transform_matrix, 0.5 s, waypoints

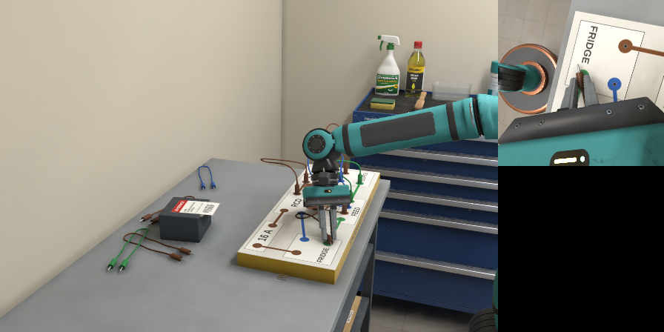R 487 -86 56, -2 49 -87, 100 5 0, 12. Base. Camera 721 1123 703, -3 -93 -35, -100 4 -1
matrix: -0.042 0.999 -0.023 0.487 0.872 0.048 0.487 -0.086 0.487 0.000 -0.873 0.056; gripper: 0.012
base: 0.000 0.000 0.000

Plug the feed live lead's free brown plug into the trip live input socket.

matrix: 0.094 0.996 -0.008 0.484 0.995 -0.094 -0.043 -0.175 -0.044 -0.004 -0.999 0.204; gripper: 0.000
